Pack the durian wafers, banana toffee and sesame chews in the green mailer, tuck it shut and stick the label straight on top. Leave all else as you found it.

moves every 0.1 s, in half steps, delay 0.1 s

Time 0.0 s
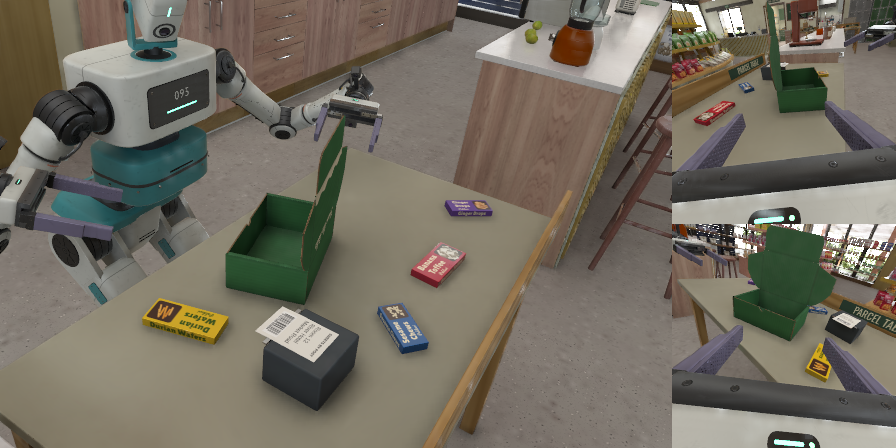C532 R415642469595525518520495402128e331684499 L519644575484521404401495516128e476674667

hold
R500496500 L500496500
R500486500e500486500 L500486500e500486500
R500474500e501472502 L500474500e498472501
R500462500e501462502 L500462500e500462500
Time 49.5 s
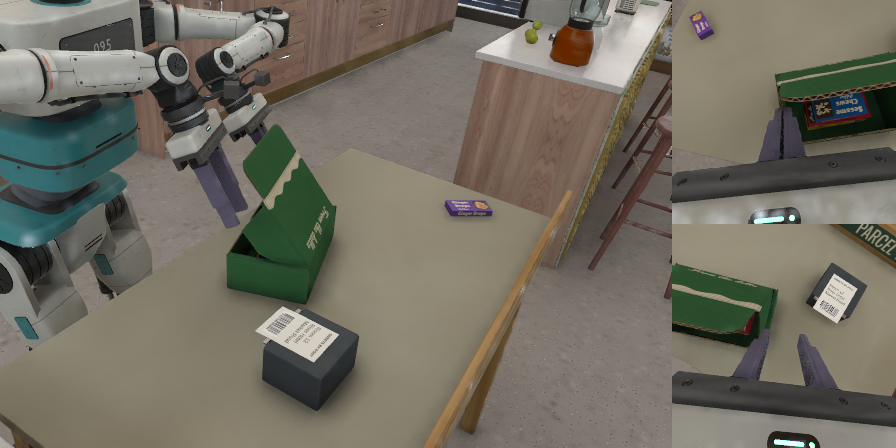C532 R472630457543590494492497400056e394561404 L488644524559580488477502403002e469587604

R549452475495462506500
R544456481495462506500
R538462495497462505500
R526472524497464505500e528488523
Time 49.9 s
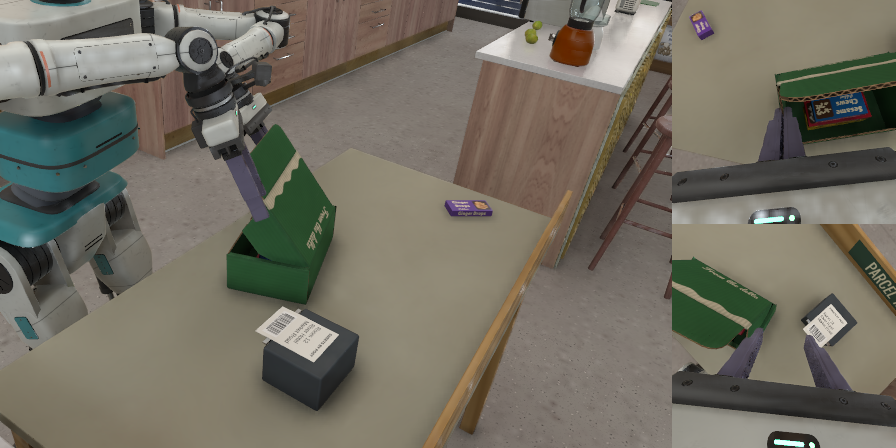C532 R482620451538592504521495402066e395561405 L488644524559580488477502403002e469587604

R514482548495464506500
R505490565495464506500
R498498571497468505500
R495506568499474502500
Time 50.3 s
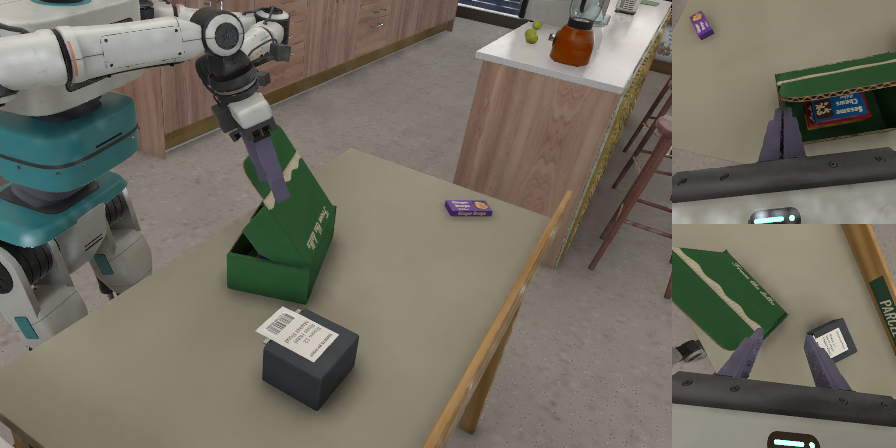C532 R486615460532594512547495412066e402559411 L488644524559580488477502403002e469587604

R493512562498478501500 L500498500498500499522
R496510549498482501500
R499508540500486500500
R504504534500486500500
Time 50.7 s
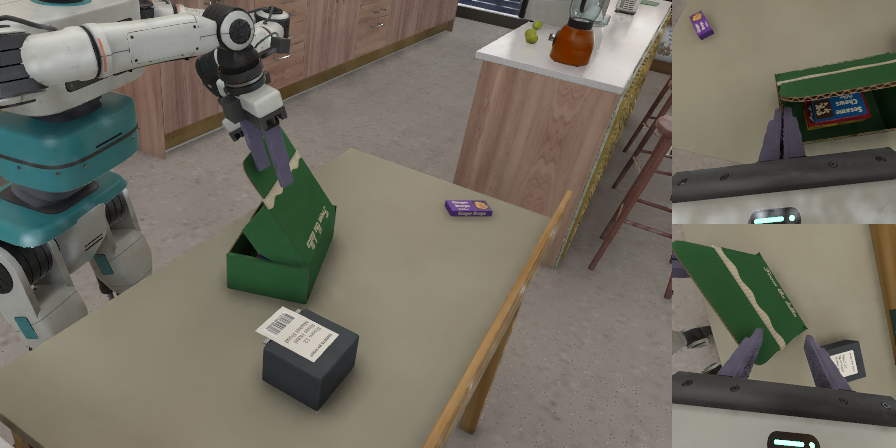C532 R485617473528595515561494421066e408559416 L488644524559580488477502403002e469587604

R507502531500484500500
R509502531500484500500
R509502531498486501500
R509500531498486501500 L492490500502500506500
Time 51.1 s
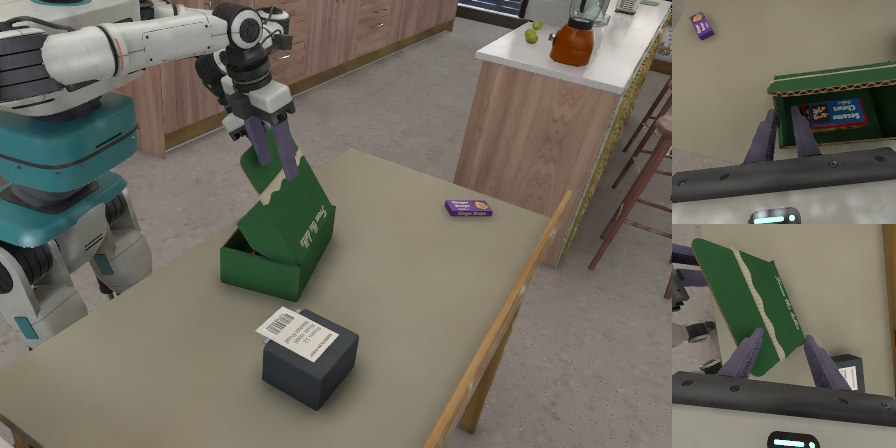C532 R486617480526595518570494429066e412560419 L488644524560579487477501403024e469587605

R509500531500484500500 L484478503501498512500
R507500531500484500500 L479464513503498516500
R507502531500484500500 L479458527504500520500
R509500531499486498500 L491470548503508518500
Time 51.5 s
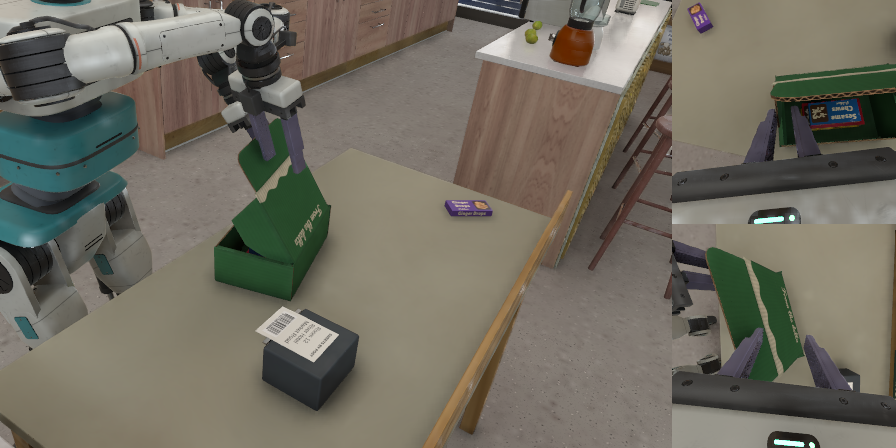C532 R488617487523595520578494438066e416560424 L485639525554584489478501402024e468584605

R509500531498486499500 L512486561503518512500
R507500531498486501500 L520500546499528502500
R507502531500486500500 L519508523495534497500
R507502529500486500500 L517512509494536495500
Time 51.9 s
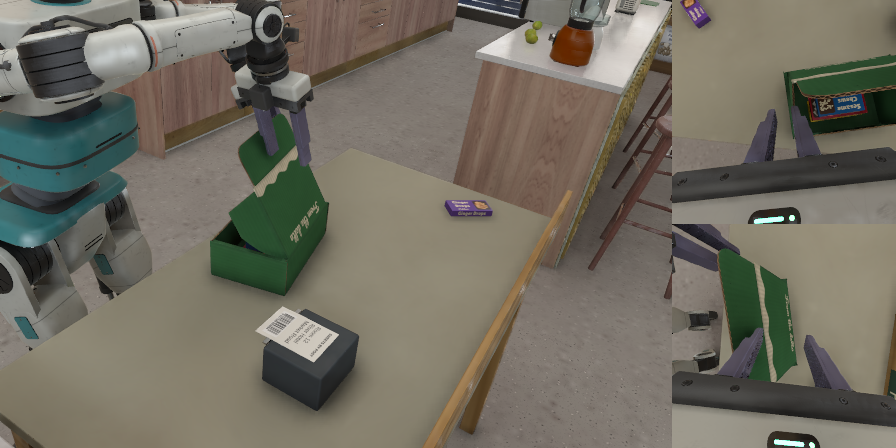C532 R490617494521595521584493447066e420561430 L486635535545588484466500406024e462583621

R507500529500484500500 L518514505494536493500
R507500531500484500500 L516516504492536494500
R507500531498486501500 L516516504492534494500
R507500529498486499500 L516516504492534494500
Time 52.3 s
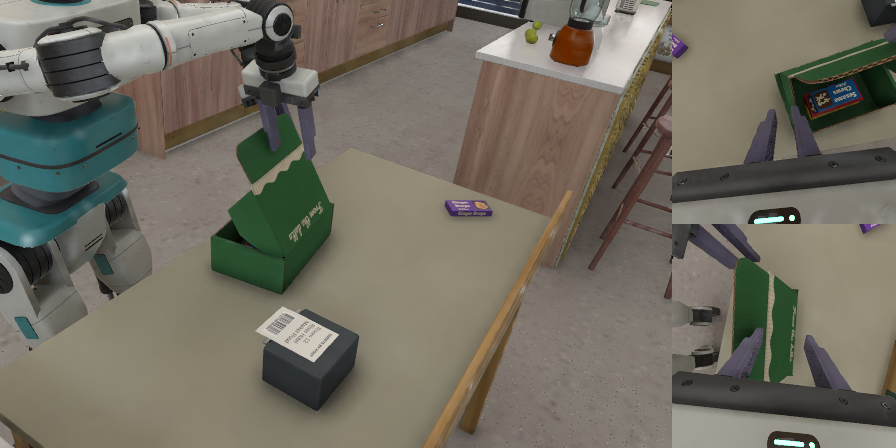C532 R491618500518595524590494457066e423562435 L490638537541585467442497419024e452586633

R507502529499486498500 L514516504492536494500
R508502529500486500500 L514514506494536493500
R507500531500486500500 L514514506494536493500
R507500531498486501500 L514514504492536494500
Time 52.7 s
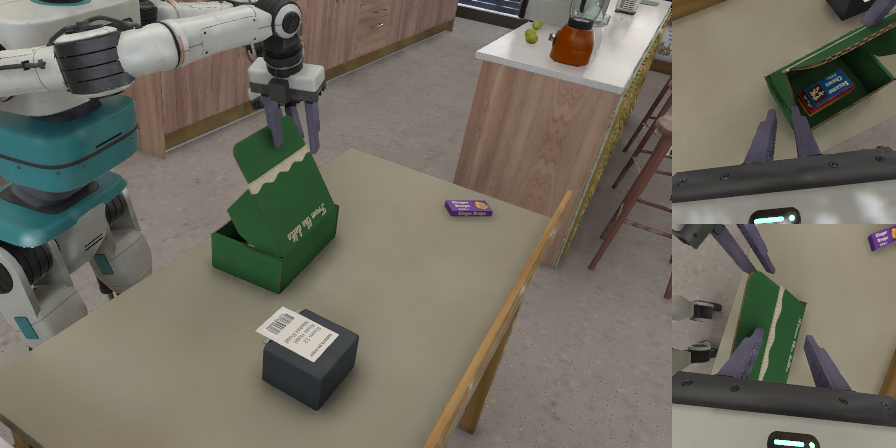C532 R493618506516596524594493466066e426563441 L492641538535581454425495435024e445588641

R507502529498486501500 L512514505492536494500
R506502527500488500500 L512514507492534494500
R505502524500490500500 L514514504491534492500
R501500512500494500500 L513516502489534493500
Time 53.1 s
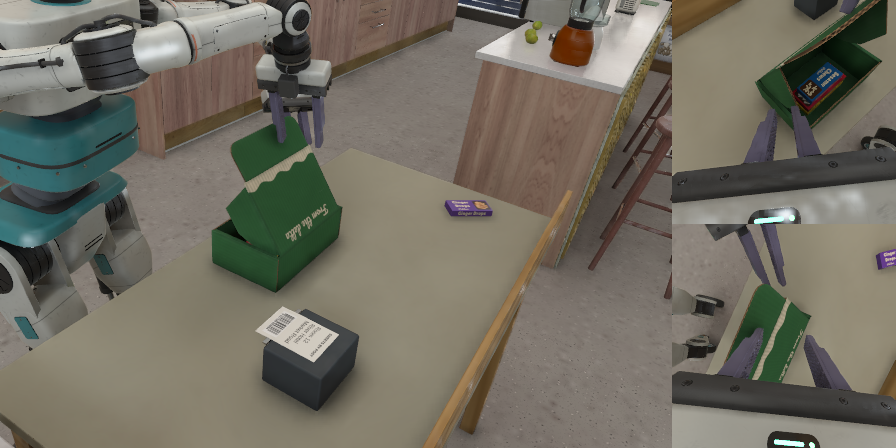C532 R494618513513596525597493477066e429564448 L496644539523576439408496460024e441590644

R499500504 L512518499486534494540
L512518492480532497540
L511516488477528499540e513520488
L510516485471522500540e518524482
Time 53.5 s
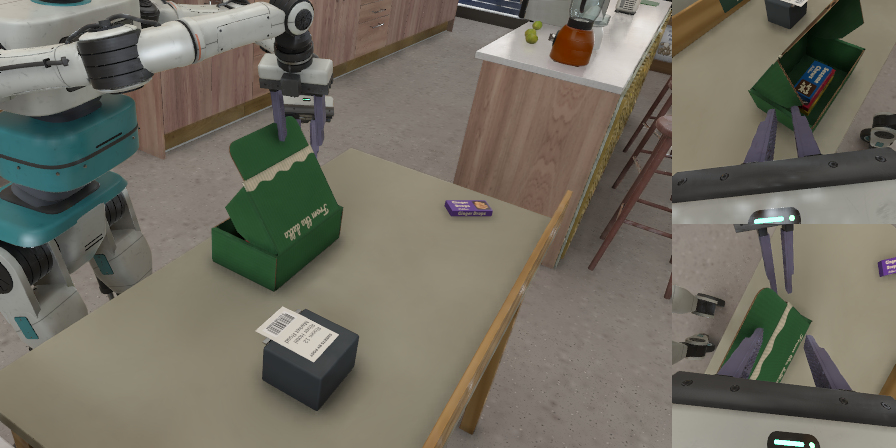C532 R494618515512596526598493480066e429564450 L498648539509568427401496484024e442593643

L511518480470518503540
L510516476468516503540
L507514475466512506540
L508516477464510506540
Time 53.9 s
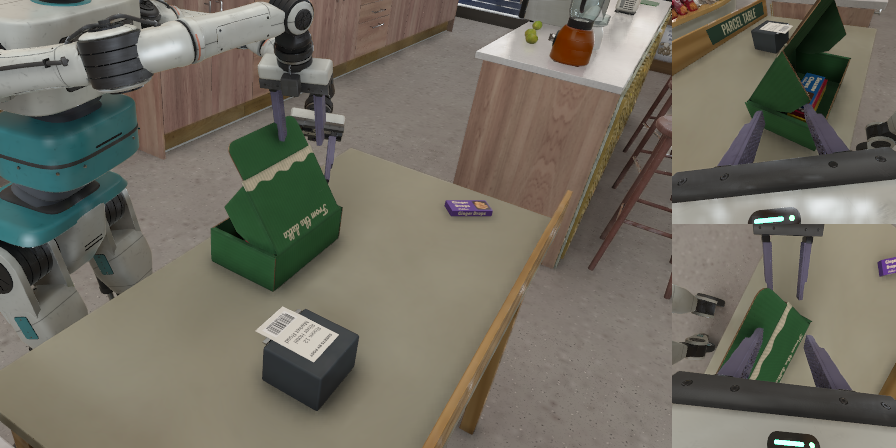C532 R494618515512596526598493479066e429564450 L501651535496550413400492500070e446600638

L508516477466510506537
L506512479470510505500
L506510484474508504500
L505508488480506504500
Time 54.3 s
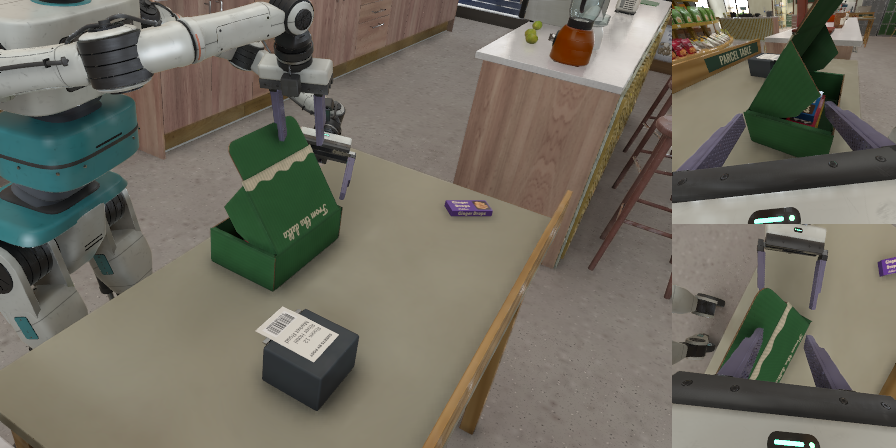C532 R494618515512596526598493479066e429564450 L502654530487526404401489511128e450612630

L504506493488504503500
L503502495494502502500
hold
hold
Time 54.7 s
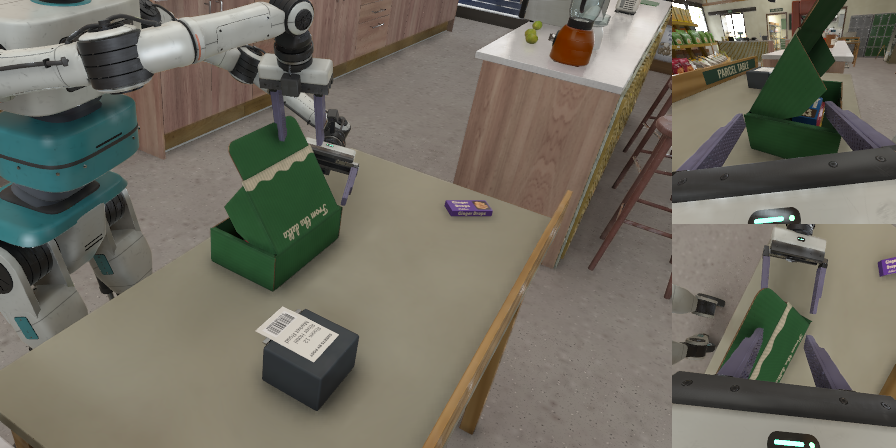C532 R494618515512596526598493479066e429564450 L503656528483515403402488515128e452617624

hold
R499500504 L497500505
R496500507500498500500 L494500508 B503500497
R491500511 L489500512500498500500 B506500493
R487502512500498500500 L485502513 B509500489
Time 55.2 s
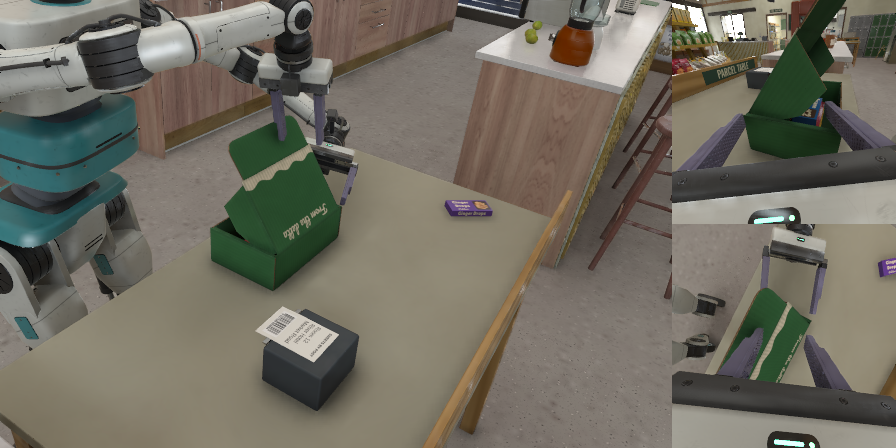C532 R494618515512596526598493480066e429564450 L503655529483516403402488515128e452617624

R482502516500498500500e495488497 L480500518500498500500 B511500486
R478500525500496500500e496488501 L476500526500496500500 B512500484
R476500530500496500500 L474500533500494500500 B513500482
R475500536500494500500 L473500537500494500500 B514499482
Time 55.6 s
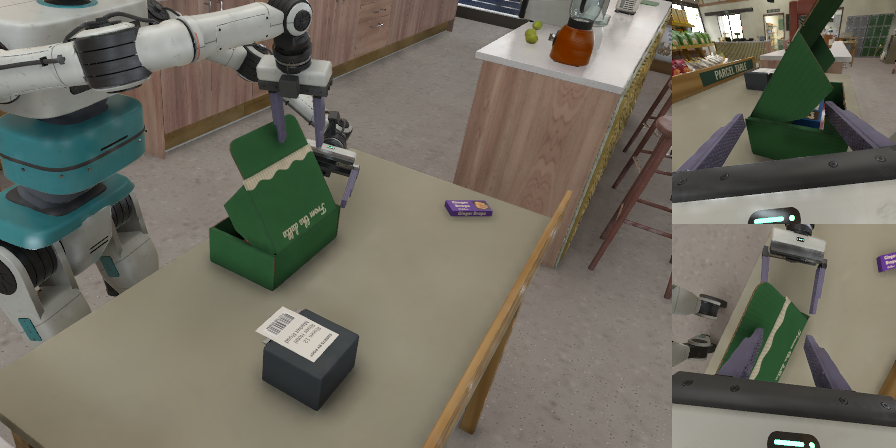C532 R494618512513596525597493478066e430562446 L503656526481516403402488517128e456615626

R476500538500492500500 L474500539500494500500 B515499482
R478500538500492500500 L475500541500494500500 B514500483
R480500539500494500500 L476498540500496500500 B512500484
R484500536500494500500 L480500537500496500500 B510500486
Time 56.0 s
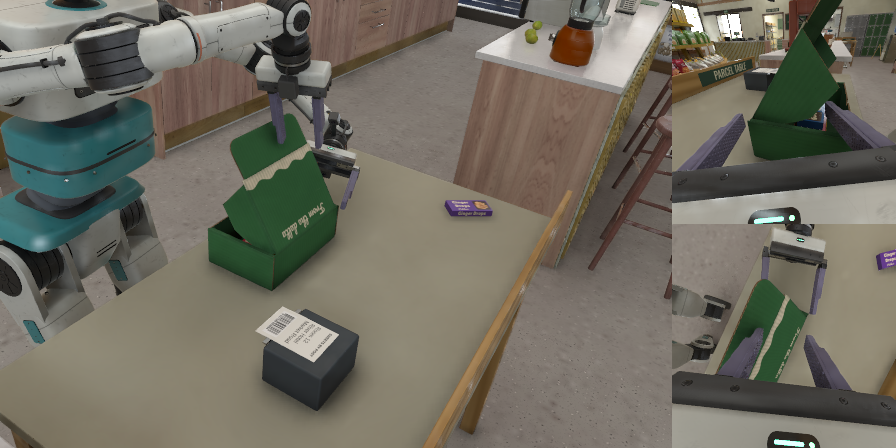C532 R494618511513596526597493477066e432562442 L503656524481516403402488517128e460611628

R486500531500494500500 L484500532500494500500 B508500489
R493502525500494500500 L489500526 B506500493
R496502522 L494500523500496500500
R499500517500498500500 L498498515
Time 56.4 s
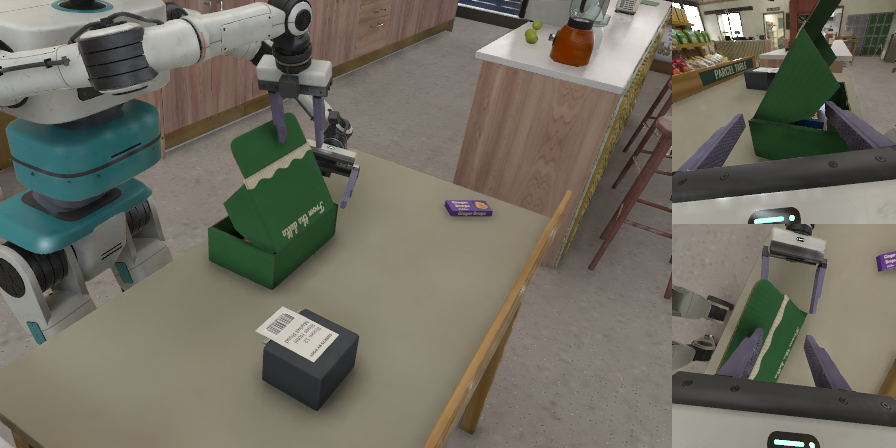C532 R494618512513596525597493478066e433561442 L503656526481516403402488517128e463607629

R499500511500498500500 L499500511500498500500
R502500506500498500500 L500500506
hold
hold
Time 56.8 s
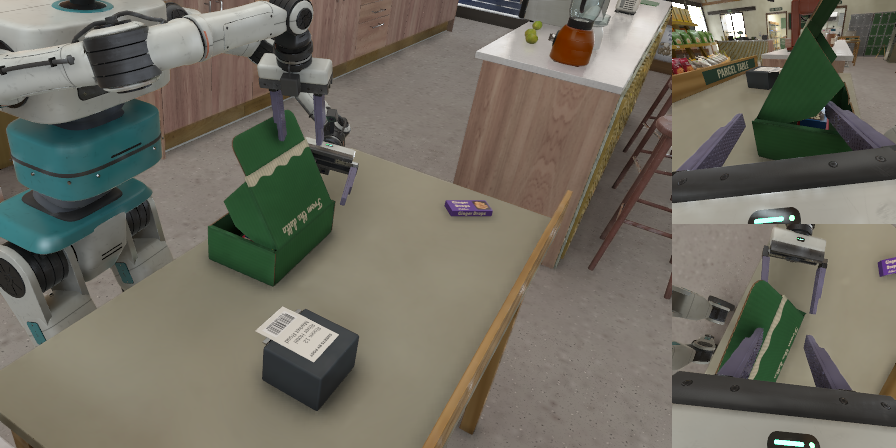C532 R494618515512596526598493479066e434562445 L503656528483516403402488515128e461606631

hold
R500500500 L498500501501504504500
L498500501502510508500
L496498499503518512500
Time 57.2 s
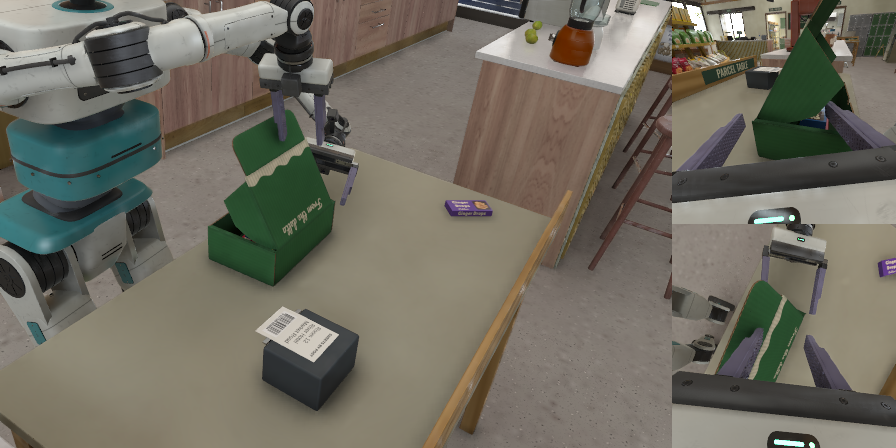C532 R494618515512596526598493480066e434562445 L503656528483516403402488515128e462606630

L494498500506524515500
L494498500506524515500
L494498500505524515500
R502498506500504500500 L494498500503518512500
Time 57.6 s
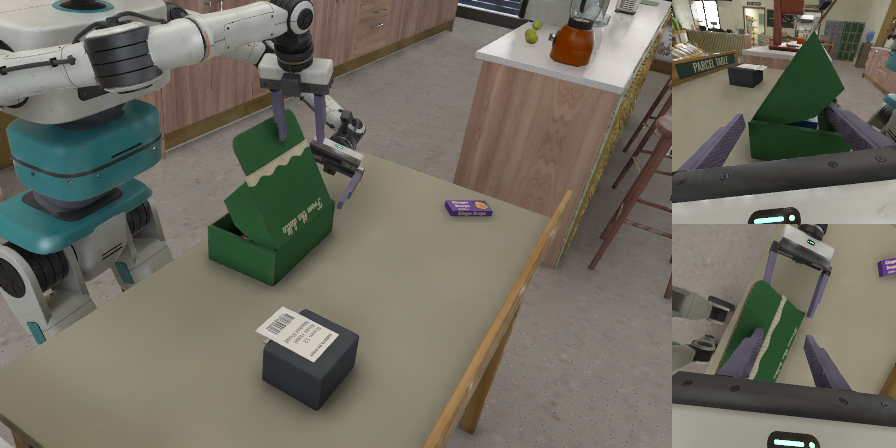C532 R494618515512596526598493480066e434562445 L502655528467517407407478529128e467610624

R504496513500510500500 L496498499502512508500
R506496521500514500500
R509494524500516500500
R509494524500518500500
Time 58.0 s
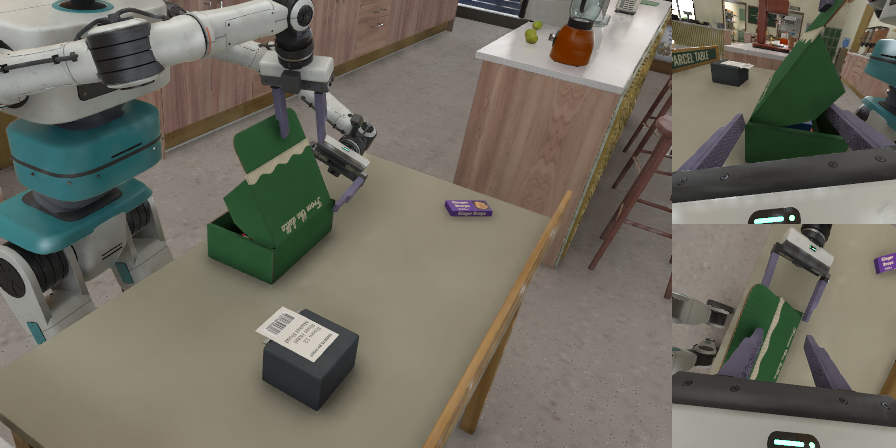C532 R495617517513596525596493474066e434561447 L501655528455516412413471539128e471612619

R509494524500518500500
R509494524499518498500
R509494524499518498500
R508496519500514500500
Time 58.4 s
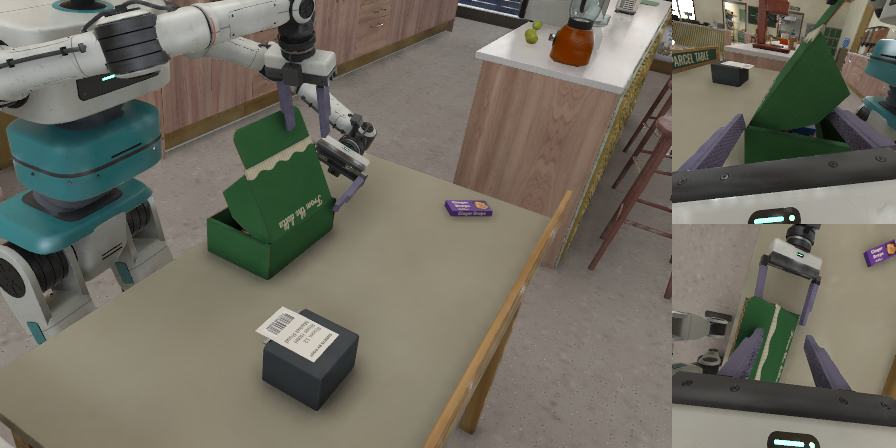C532 R497616523517596522592493461066e435559453 L501655528455516412413471539128e471612619

R506496513500510500500
R504498507
hold
hold
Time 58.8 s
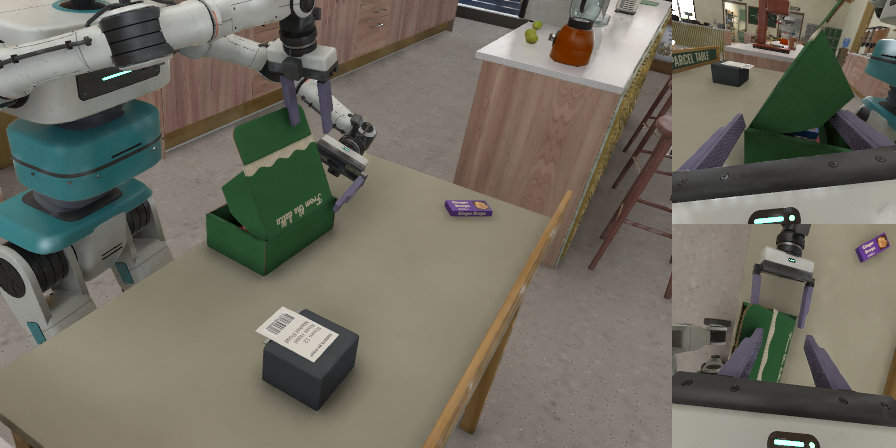C532 R499615526519596521589493454066e435558457 L501655528455516412413471539128e471612619

hold
L499498502499502496500
L495496506497502490500
L493492506494504485500
L492488509490504480500
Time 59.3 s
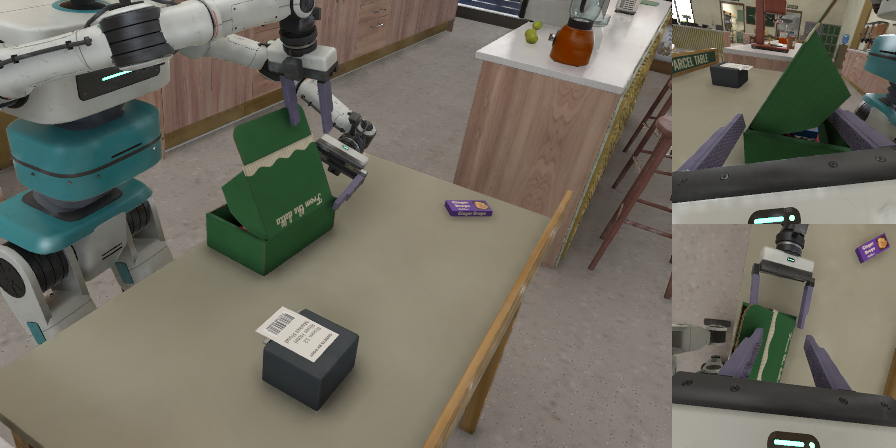C532 R499615526519596521589493454066e435558457 L500654529455517412412476541128e470611620

L492484509488506474500
L495480510487506470500
L494480508487508470500
L495480510487508469500
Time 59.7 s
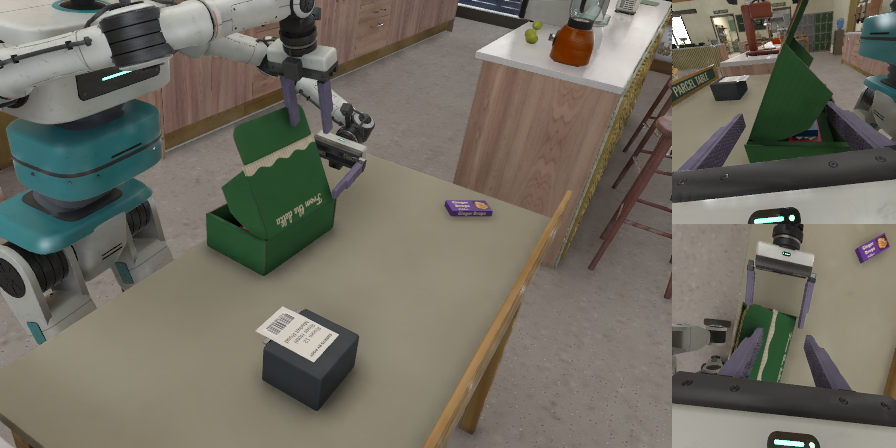C532 R499615526519596521589493454066e435558457 L499650531455518413411497546128e468610622

L494480508487508469500
L494480508487506470500
L494480508487506470500
L497478509487508470462
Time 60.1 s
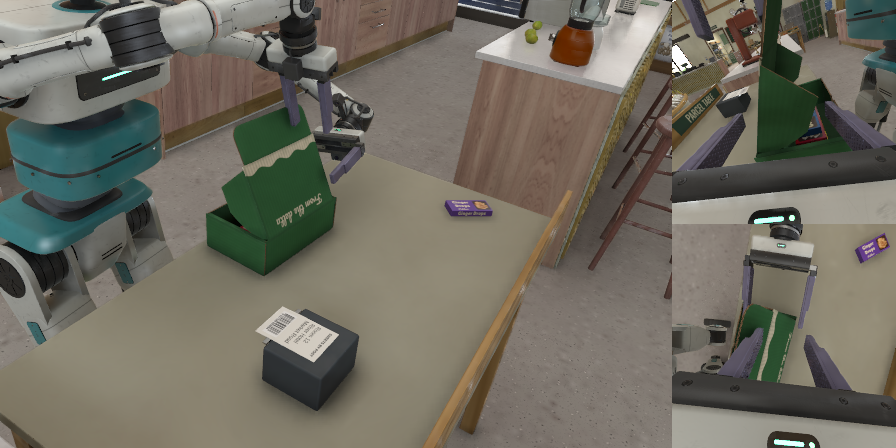C532 R499615526519596521589493454066e435558457 L497646533455520413416523549128e467607625

L496482507488508474500
L495486506489506478500
L497490505494502485500
L499492504497502490500
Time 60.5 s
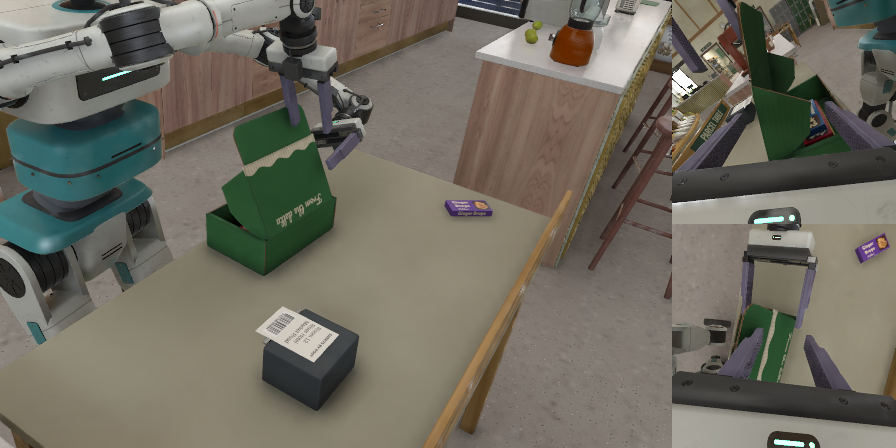C532 R499615526519596521589493454066e435558457 L497643534454521414424542550128e465605628

L498496501498502494500
hold
L500500500
hold
